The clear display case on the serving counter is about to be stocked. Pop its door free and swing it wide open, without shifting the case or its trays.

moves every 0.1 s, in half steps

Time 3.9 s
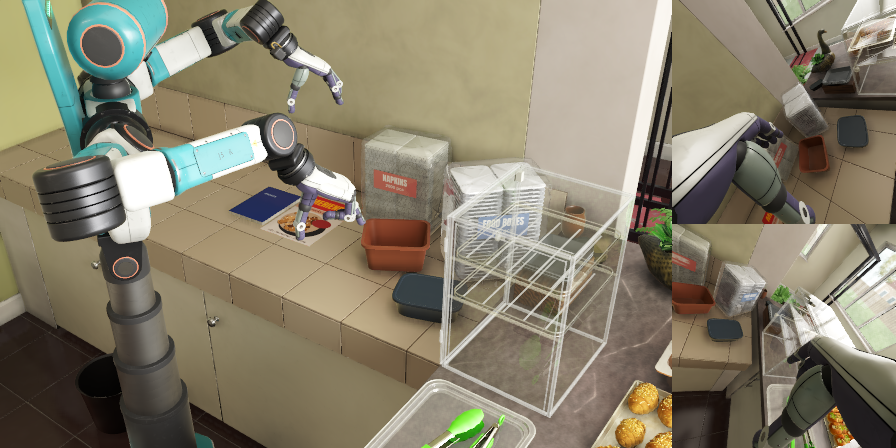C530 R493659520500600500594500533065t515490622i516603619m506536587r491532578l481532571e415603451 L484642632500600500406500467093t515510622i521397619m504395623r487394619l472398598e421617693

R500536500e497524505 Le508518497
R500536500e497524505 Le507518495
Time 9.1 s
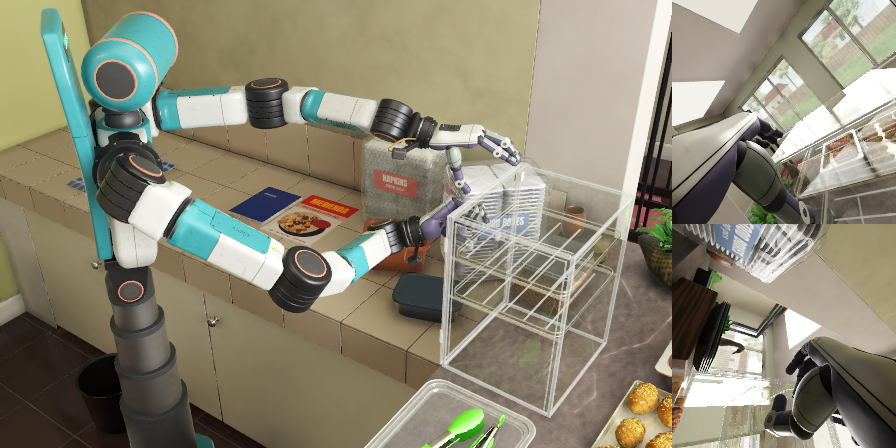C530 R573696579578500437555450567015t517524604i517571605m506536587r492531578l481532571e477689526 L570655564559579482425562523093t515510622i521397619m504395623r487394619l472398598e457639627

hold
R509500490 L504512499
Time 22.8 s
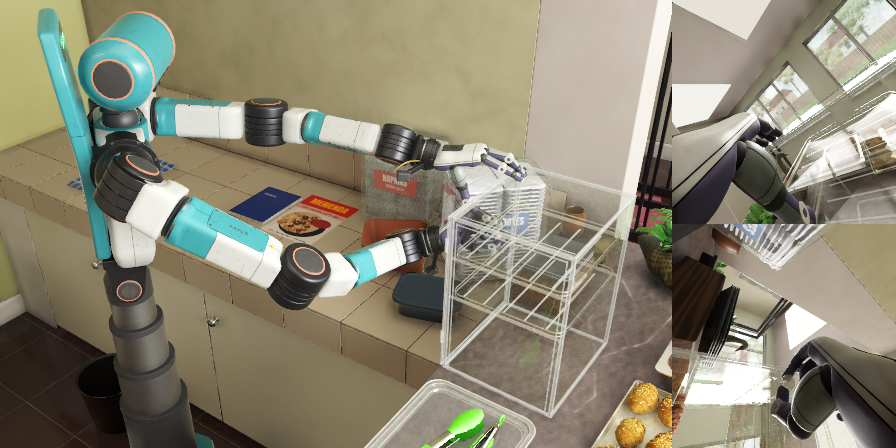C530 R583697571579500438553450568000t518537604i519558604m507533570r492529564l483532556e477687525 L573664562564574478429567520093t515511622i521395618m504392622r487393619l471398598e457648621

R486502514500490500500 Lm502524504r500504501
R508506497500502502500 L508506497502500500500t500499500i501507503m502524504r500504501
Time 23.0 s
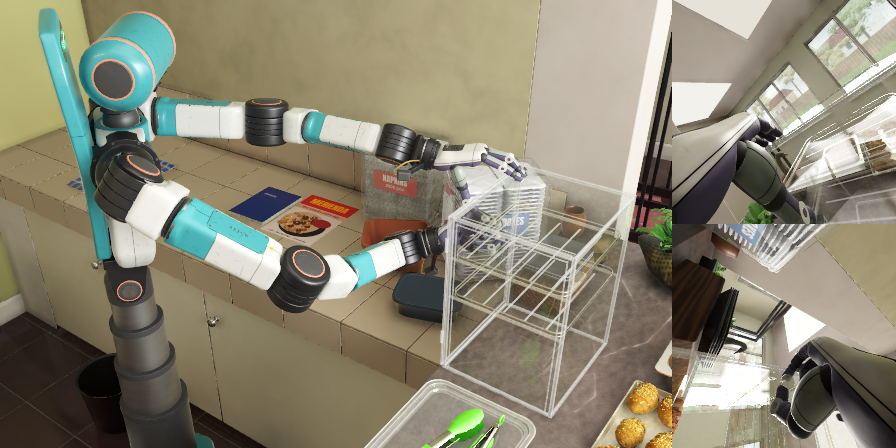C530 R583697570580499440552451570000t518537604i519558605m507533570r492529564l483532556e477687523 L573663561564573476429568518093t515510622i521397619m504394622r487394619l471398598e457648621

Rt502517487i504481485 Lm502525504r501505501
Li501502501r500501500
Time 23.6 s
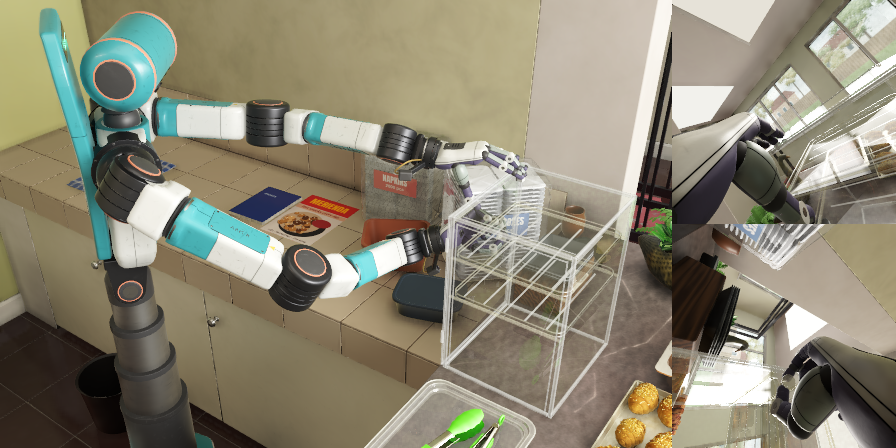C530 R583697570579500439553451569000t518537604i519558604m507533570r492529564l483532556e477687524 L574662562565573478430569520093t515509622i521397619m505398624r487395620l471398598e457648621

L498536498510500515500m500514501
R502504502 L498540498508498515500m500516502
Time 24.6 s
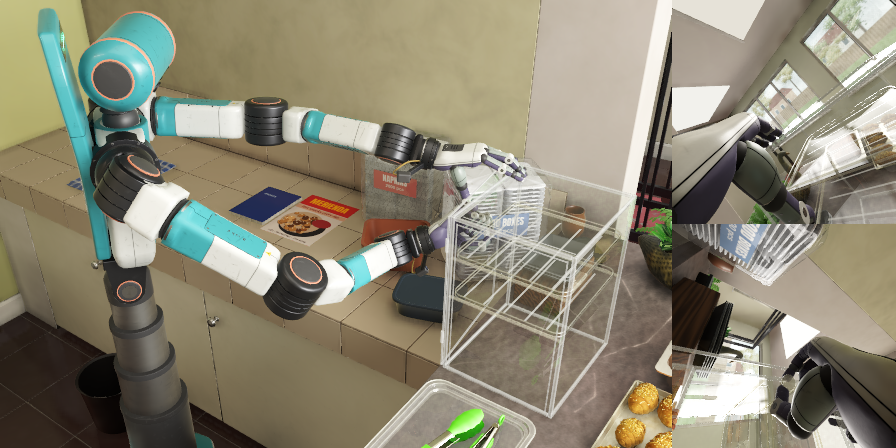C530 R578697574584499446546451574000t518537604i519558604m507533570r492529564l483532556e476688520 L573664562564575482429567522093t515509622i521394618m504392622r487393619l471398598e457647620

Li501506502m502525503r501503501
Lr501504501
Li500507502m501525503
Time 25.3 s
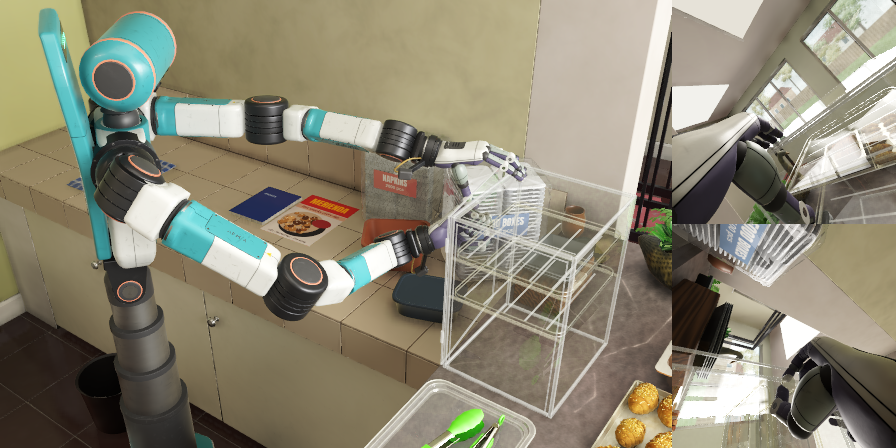C530 R578697574585499447546451574000t518537604i519558604m507533570r492529564l483532556e476688519 L574663562563575482428566522093t515509622i521397619m504396623r488396620l471398598e457646620

R485508510502492498500 L494498501m501522502r500499500
R472508517501486496500 L469490509i501500500m501519501r500497499e503482554
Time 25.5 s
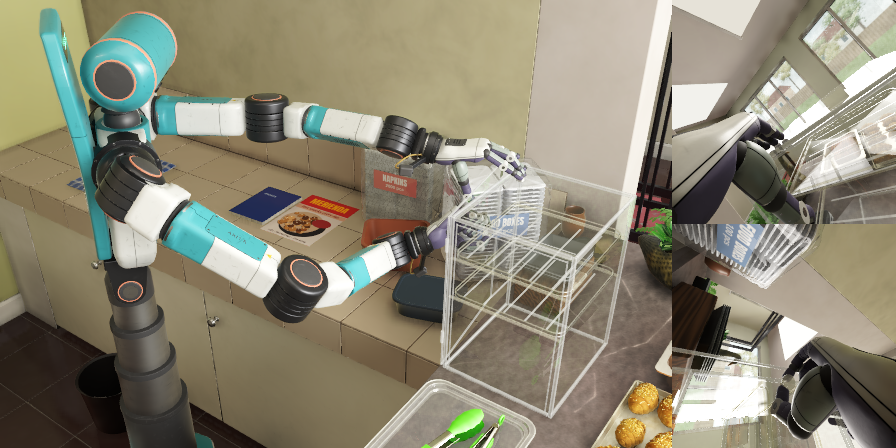C530 R576697575586499449543450575000t518537604i519558604m507533570r492529564l483532556e475689517 L573661562562577483427564523093t515509622i521401621m504401625r488397621l471398598e457644620

R463506520503482493500 L444478517i500496499m501517501
R449506522505478491500 L427462522501500504500i500495498m501513500e494470598
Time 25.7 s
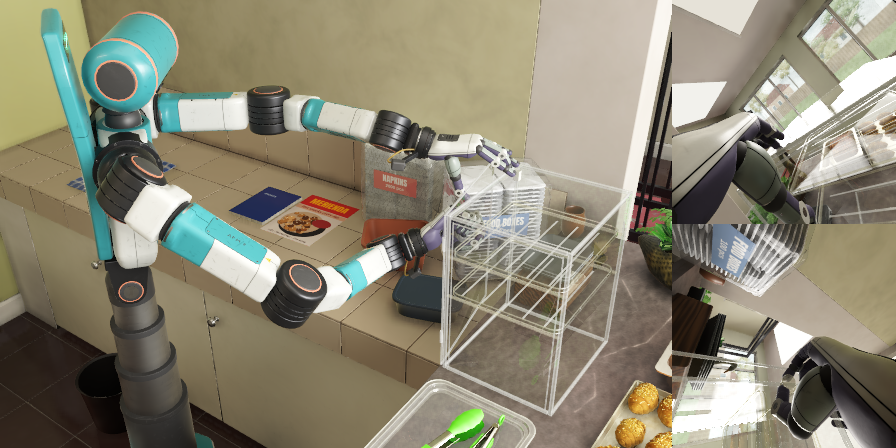C530 R573697578589497455537448577000t517537604i519558604m507533570r492529564l483532556e474689514 L568659563560578483425563523089t515509622i522400620m505410626r488395620l471398598e457643630

R435504525506472489500 L417452524e489458595
R427506522506468489500e482500452 L411448527m499485499e482458590
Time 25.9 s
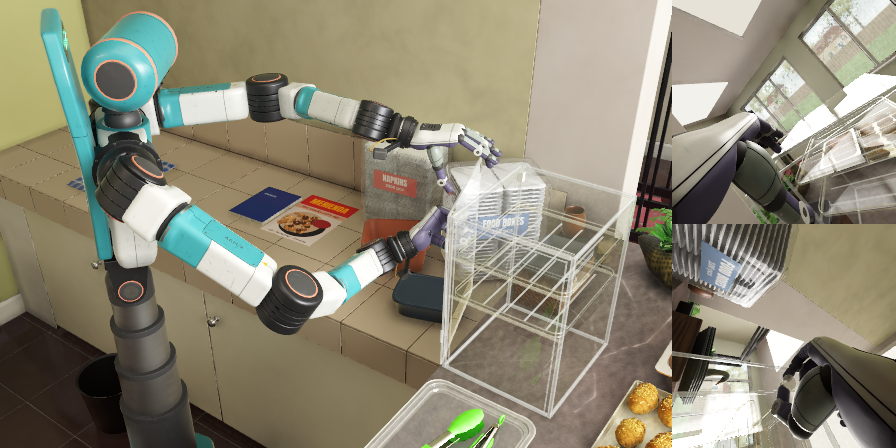C530 R566697581593495465527444579000t517537604i519558603m507533570r492529564l483532556e472690510 L559653566560578483425563522088t515509622i522397619m505416625r488395620l471398598e456639641

R422506517509468490500i503484489e482496452 L411448529m499480498e479464580
R419506511511468490500 L411448529m499483498e475466573
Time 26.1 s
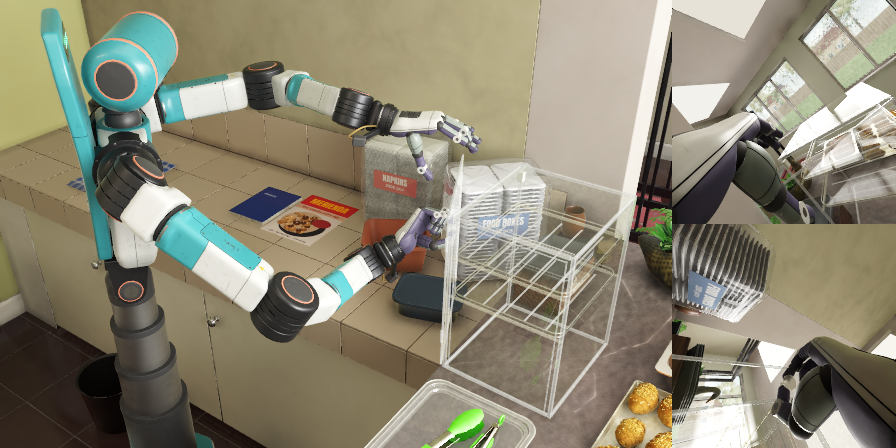C530 R558697583597493476515441579000t516537604i520558603m507533570r492529564l483532556e471689504 L549648569560578483425562523093t515509622i522397619m504403625r488395620l471398598e454635650

R417506503511468490500 L409452527e474468565
R418506495511468492500 L409452527m500497499e471466561
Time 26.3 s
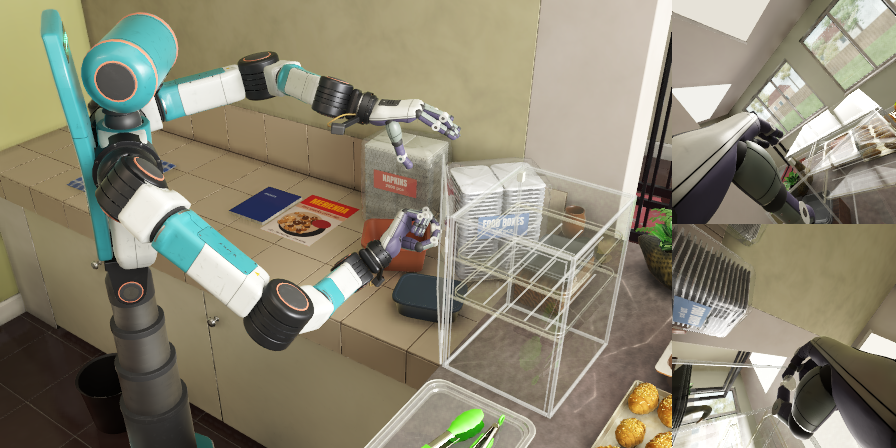C530 R549697584599490488503437578000t516537604i520558603m507533570r492529564l483532556e468689499 L539643572560578483425562523093t515509622i522397619m504396624r488395620l471398598e451632657

R417506489513468492500 L407454527e471474557
R416506481513468492500 L405460528e472488553
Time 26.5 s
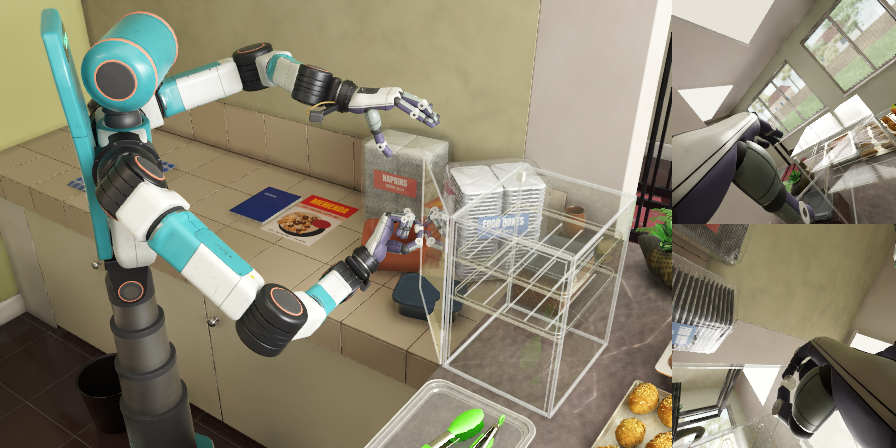C530 R540697584599488501492434575000t516537604i520558603m507533570r492529564l483532556e466688493 L529638575560578483425562523093t515509622i522397619m504395623r488395620l471398598e447629663

R419504475513468494500t505517487 L405466528e468484554
R422504466515468495500 L407474527
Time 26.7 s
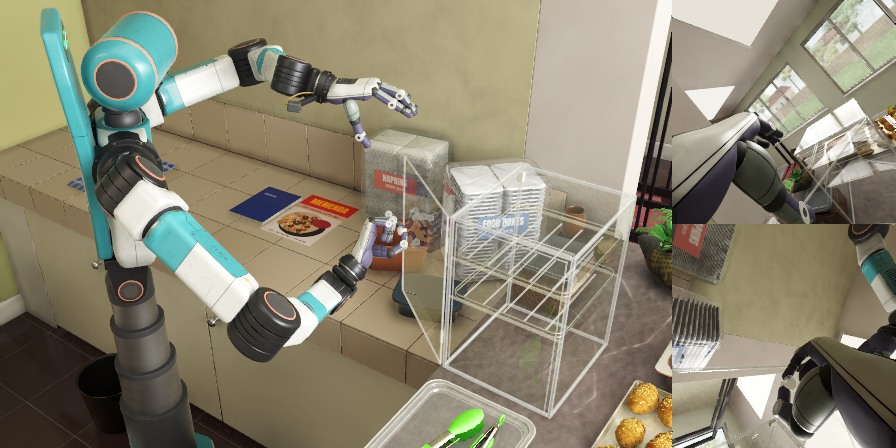C530 R533697583599487510483432571000t516537604i520558603m507533570r492529564l483532556e463685487 L521635577560578483425562523093t515509622i522397619m504395623r488395620l471398598e444628669

R423504460516470497500 L413482524
R426502455516470497500 L430490519
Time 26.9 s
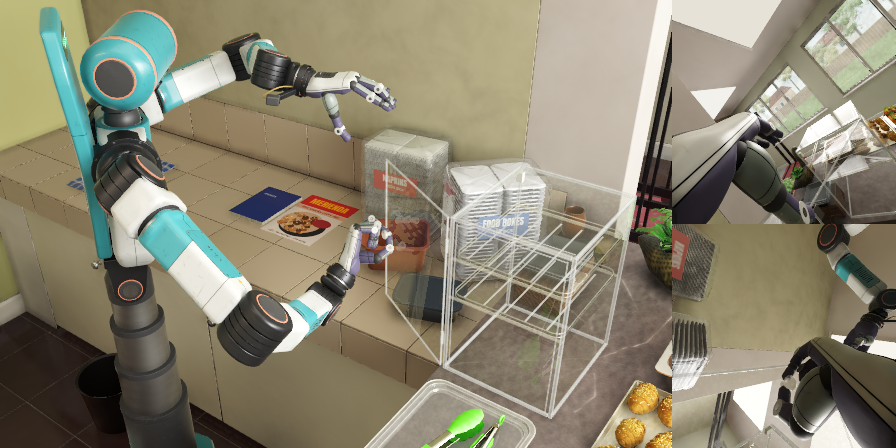C530 R522697579596485524473427563000t515537604i520557603m507533570r492529564l483532556e460683482 L508632581560578483425562523093t515509622i522397619m504395623r488395620l471398598e440626674

R429502449516468499500 L452494514
R434502442516468501500t506518486i502485491 L473496506
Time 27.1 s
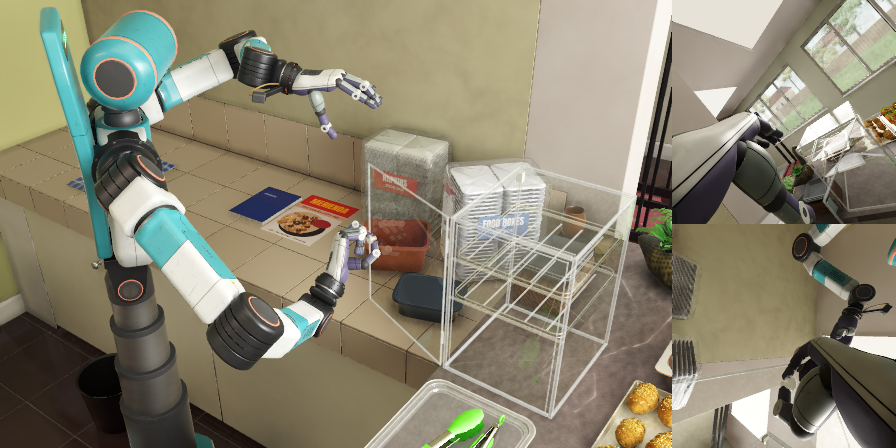C530 R516697576593484533467425557000t515537604i520557602m507533570r492529564l483532556e457680476 L504631582560578483425562523093t515509622i522397619m504395623r488395620l471398598e438626676

R437502437516470501500
R440502433517470503500
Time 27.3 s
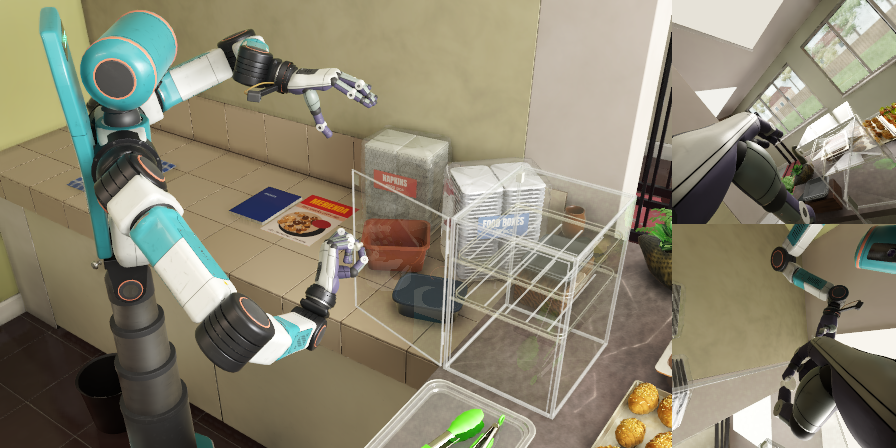C530 R506697568587482546460421546000t514537604i520557602m507533570r492529564l483532556e454676471 L501631583560578483425562523093t515509622i522397619m504395623r488395620l471398598e438625677

R448500429517470505500
R456500428515472506500 L500500500
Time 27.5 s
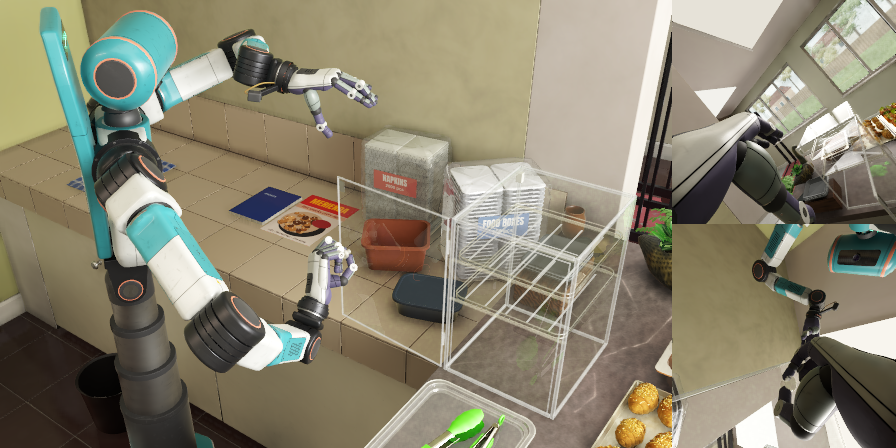C530 R500697561581482556457418537000t514537604i520557602m507533570r492529564l483532556e451672467 L502631583559579483425562523093t515509622i522397619m504395623r488395620l471398598e438625677

R465500433515476506500t508518487i502486493
R473500446511480506500t505509495i501493497
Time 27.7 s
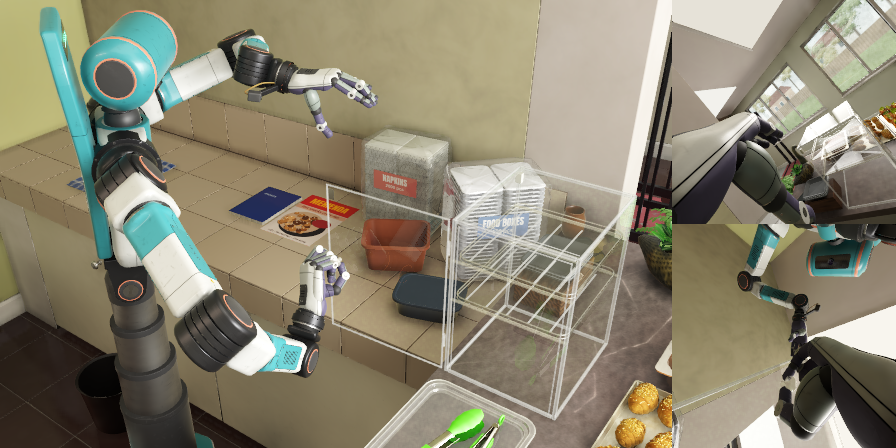C530 R496697554575481563455416529000t514537604i520557602m507533570r492529564l483532556e448669464 L502631583559579483425562523093t515509622i522397619m504395623r488395620l471398598e438625677

R483498460509488505500t501500500i500501500r500500501
R492498477507494503500t500499500r500500499
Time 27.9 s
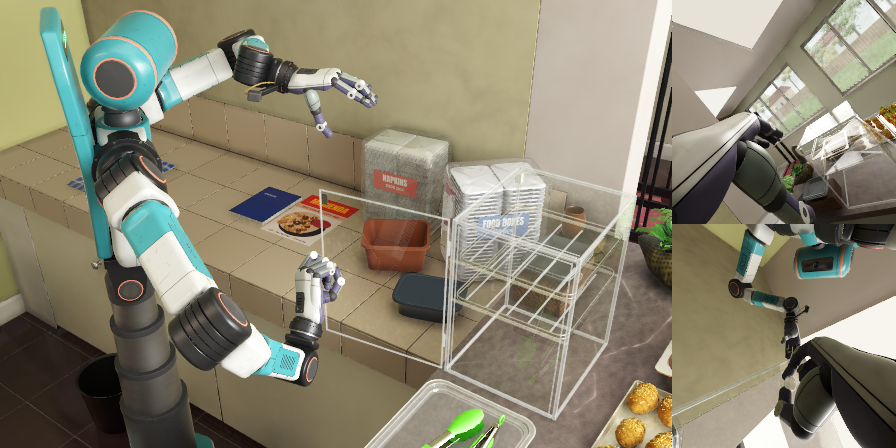C530 R494697550572481567455414524000t513537604i521558602m507533570r492529565l483532556e447667463 L502631583559579483425562523093t515509622i522397619m504395623r488395620l471398598e438625677

R498498490r500500499
Rt501498500i499501501r500500499
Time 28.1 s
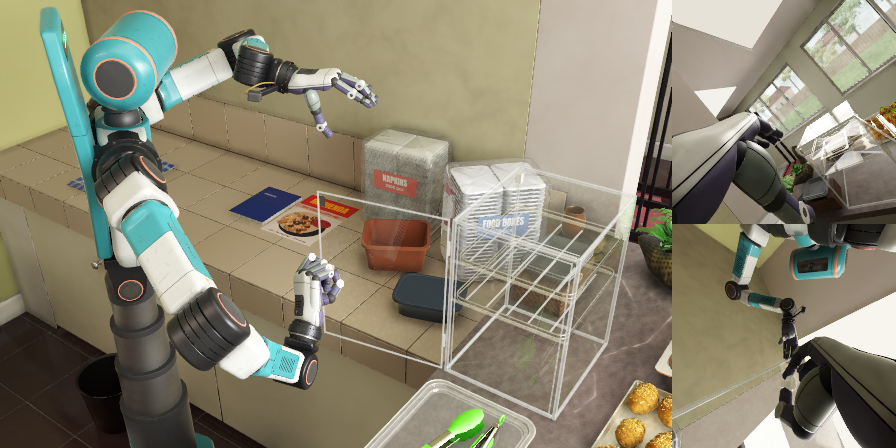C530 R493697549571481568455414523000t513536604i521558601m507533570r492529565l483532556e447667462 L502631583559579483425562523093t515509622i522397619m504395623r488395620l471398598e438625677

Rt501498501i499502502m500500501r500500501l500500501
Rt502494500i499507503m500500503r500500502l500500502
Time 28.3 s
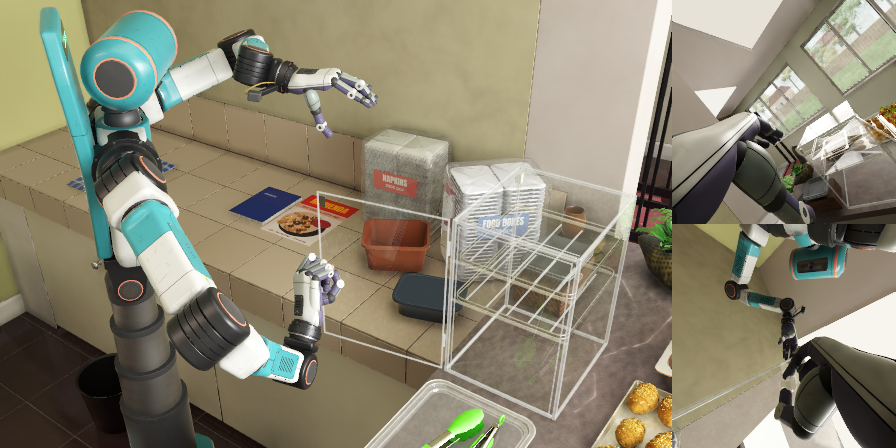C530 R493697549571481568455414523000t512535604i521558601m507533570r492529565l483532556e447667462 L501631583559579483425562523093t515509622i522397619m504395623r488395620l471398598e438625677

R504500497t504490501i498513504m500501508r499501505l500500504
Rt504487499i497519505m500502511r499501506l500500508
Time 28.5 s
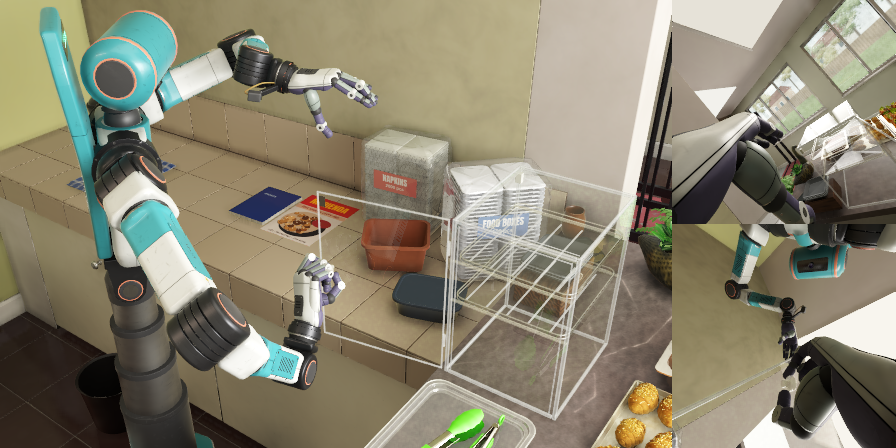C530 R493697549571481567455414523000t513532604i520559601m507533572r492529566l483531557e447667462 L502631583559579483425562523093t515509622i522397619m504395623r488395620l471398598e438625677

Rt505495500i496511505m500502510l500500505
Rt503498500i496512505m499502507r500501503l500501508
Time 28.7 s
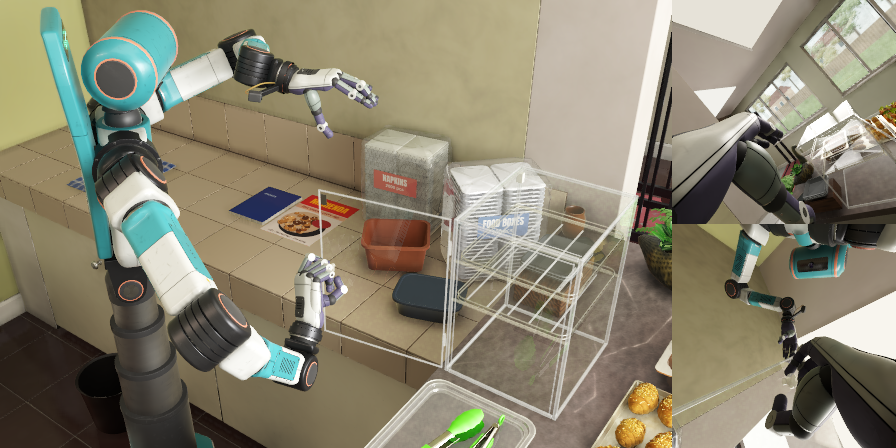C530 R494698549572481567455414523011t517525603i519567603m507534581r491530572l483531563e447667463 L502631583559579483425562523093t515509622i522397619m504395623r488395620l471398598e438625677

Rt500498500i495514503m499502505r500501503l499501505
Rt498496501i495518501r500501503
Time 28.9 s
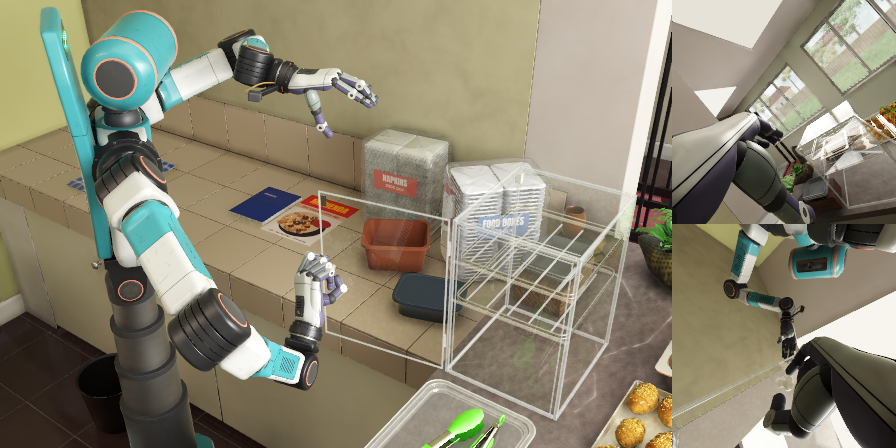C530 R494697549571480567455414522016t518524604i516575607m506535585r492530574l482532566e447667463 L502631583559579483425562523093t515509622i522397619m504395623r488395620l471398598e438625677

Rt498495502i499505499m500501502r500501503l500501502
Ri500497499l500501502
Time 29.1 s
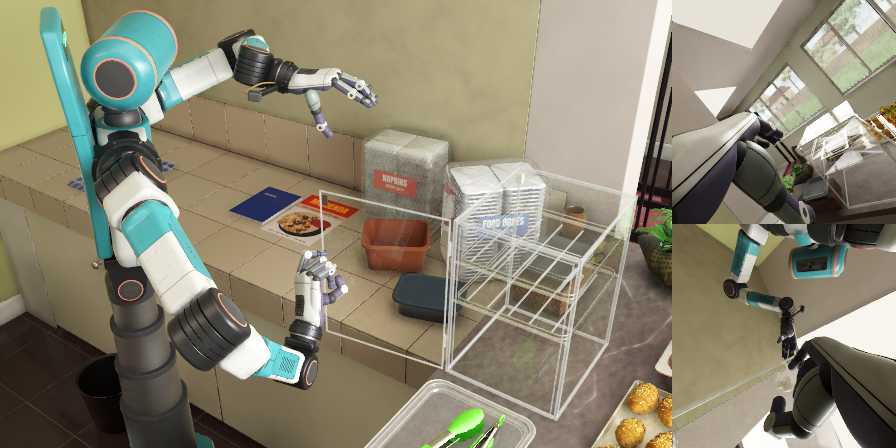C530 R494697549571480567455414522023t517521605i515582606m506536586r492531576l482532567e447667463 L502631583559579483425562523093t515509622i522397619m504395623r488395620l471398598e438625677

Ri501494499r500500502
Rl500500503
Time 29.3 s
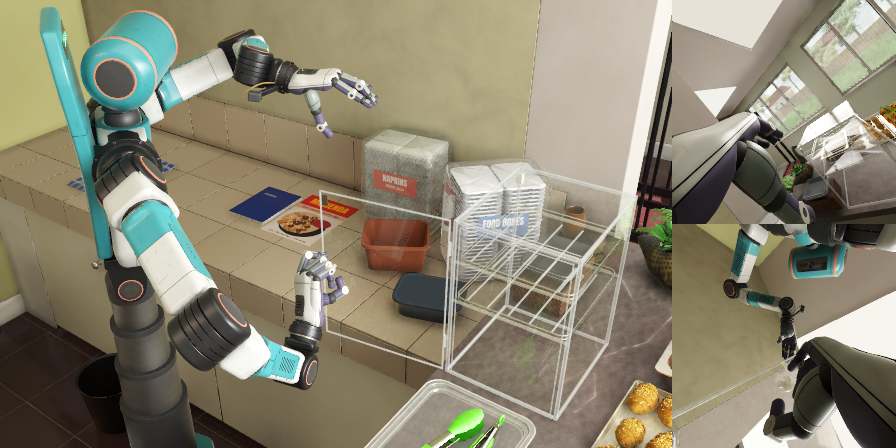C530 R494697549571480567455414522023t516519606i516578606m506536586r492531577l482533569e447667463 L502631583559579483425562523093t515509622i522397619m504395623r488395620l471398598e438625677

R498500498
R495500493l501500501
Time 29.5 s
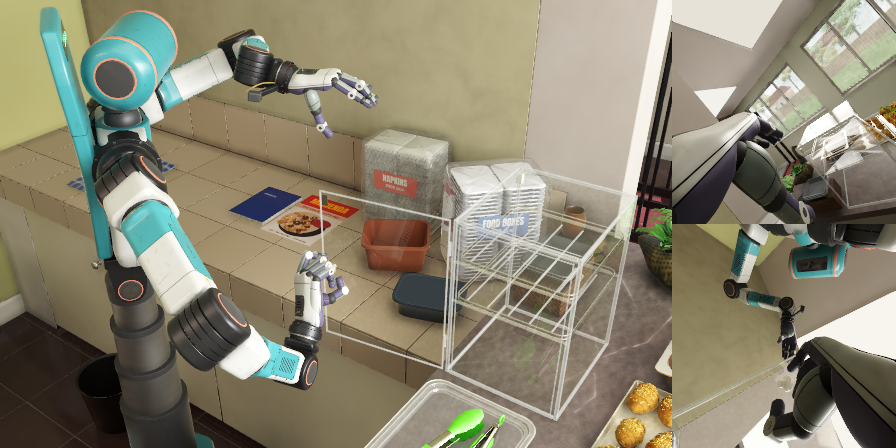C530 R494697549572480567455414523023t516519606i516577605m506536586r492531578l482533570e447667462 L502631583559579483425562523093t515509622i522397619m504395623r488395620l471398598e438625677

R488500486
R480498477
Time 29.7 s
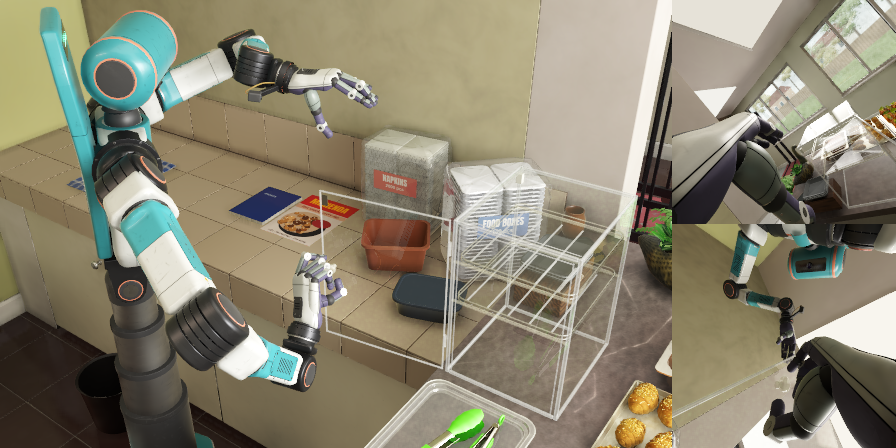C530 R493697547572481567455414523022t516519606i516577605m506536586r492531578l482533570e446666462 L502631583559579483425562523093t515509622i522397619m504395623r488395620l471398598e438625677

R475496470l500500501
R470492464
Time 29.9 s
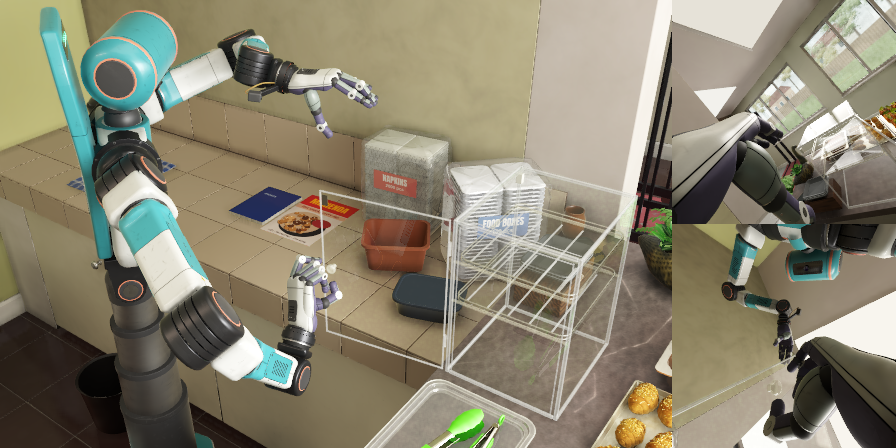C530 R490697544572481567455414523022t516519606i516577605m506536586r492531578l482533570e444664460 L502631583559579483425562523093t515509622i522397619m504395623r488395620l471398598e438625677

R467488461
R467482461
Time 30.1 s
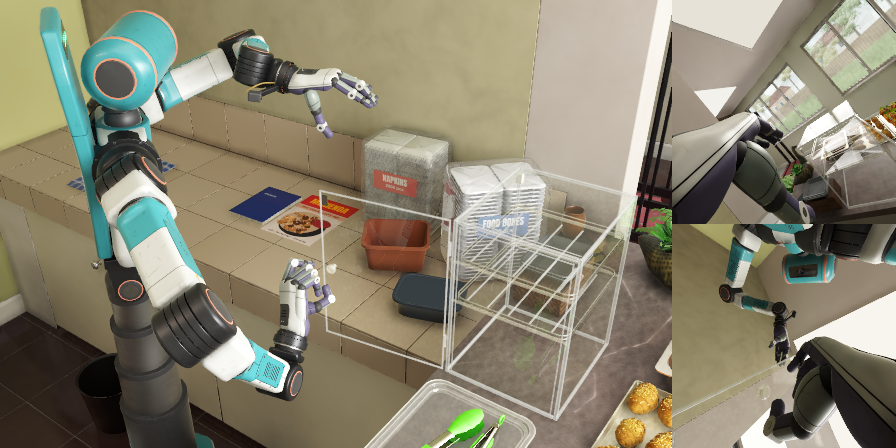C530 R486696539572481567455414523022t516519606i516577605m506536586r492531578l482532571e442661458 L502631583559579483425562523093t515509622i522397619m504395623r488395620l471398598e438625677

R468480467
R475482474
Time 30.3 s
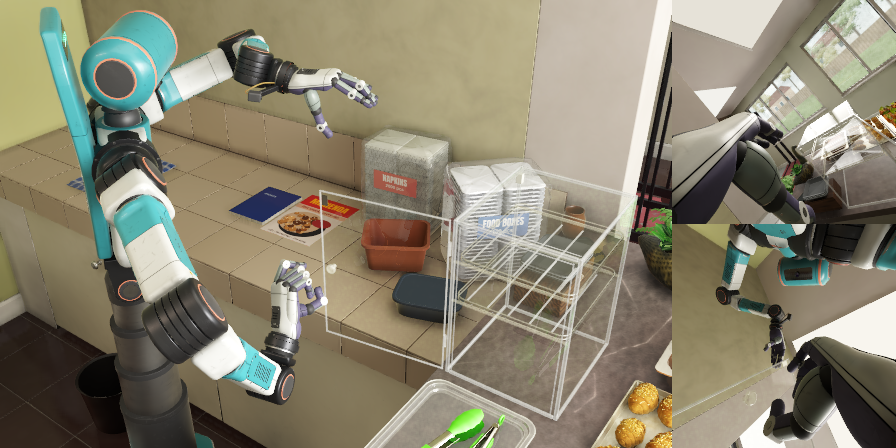C530 R483693535572481567455414523022t516519606i516577605m506536586r492531578l482532571e440657456 L502631583559579483425562523093t515509622i522397619m504395623r488395620l471398598e438625677

R483486483
R492494491
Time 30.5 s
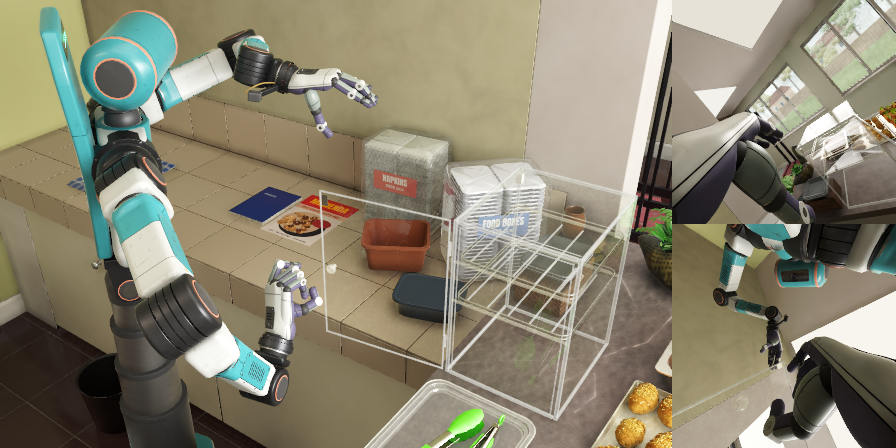C530 R481692533572481567455413523022t516519606i516577605m506536586r492531578l482532571e438655455 L502631583559579483425562523093t515509622i522397619m504395623r488395620l471398598e438625677

hold
hold
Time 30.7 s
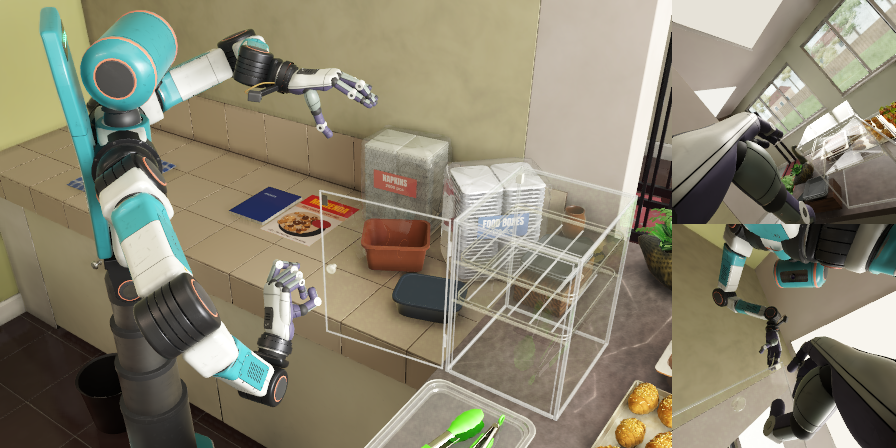C530 R481692533572481567455413523022t516519606i516577605m506536586r492531578l482532571e438655455 L502631583559579483425562523093t515509622i522397619m504395623r488395620l471398598e438625677

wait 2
R498498500
R496496501
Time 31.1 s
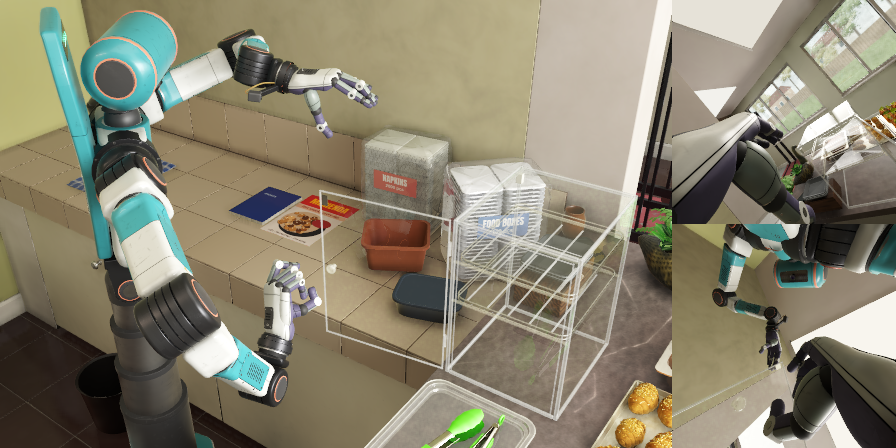C530 R481692533572480567455414523022t516519606i516577605m506536586r492531578l482532571e438655455 L502631583559579483425562523093t515509622i522397619m504395623r488395620l471398598e438625677

R494494501
R492494503
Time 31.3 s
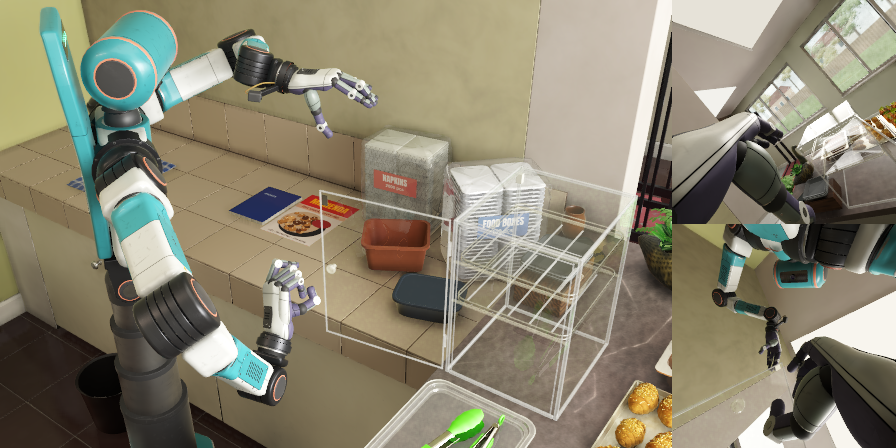C530 R480691533572480567455414523022t516519606i516577605m506536586r492531578l482532571e438654455 L502631583559579483425562523093t515509622i522397619m504395623r488395620l471398598e438625677

hold
R498498500
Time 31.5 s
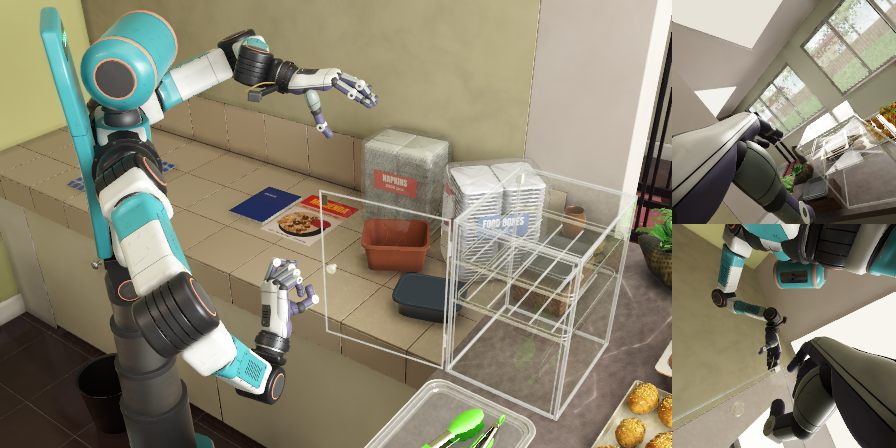C530 R480691533572480567455414523022t516519606i516577605m506536586r492531578l482532571e438654455 L502631583559579483425562523093t515509622i522397619m504395623r488395620l471398598e438625677

hold
hold
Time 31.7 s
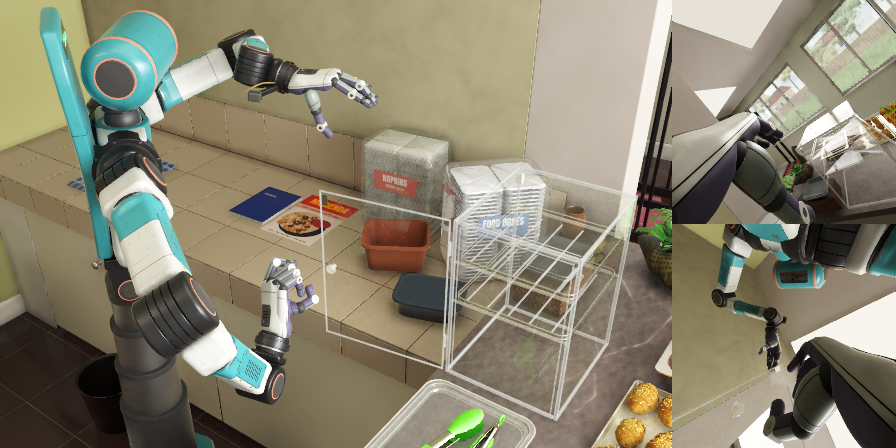C530 R480691533572480567455414523022t516519606i516577605m506536586r492531578l482532571e438654455 L502631583559579483425562523093t515509622i522397619m504395623r488395620l471398598e438625677

hold
hold
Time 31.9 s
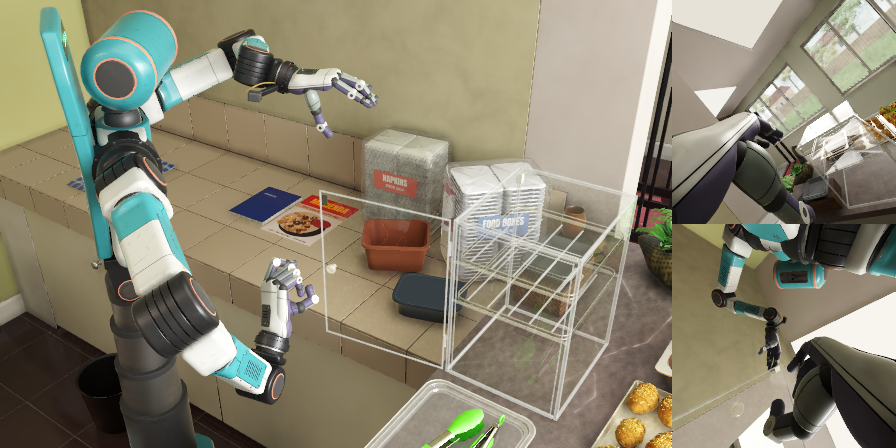C530 R480691533572480567455414523022t516519606i516577605m506536586r492531578l482532571e438654455 L502631583559579483425562523093t515509622i522397619m504395623r488395620l471398598e438625677

hold
hold
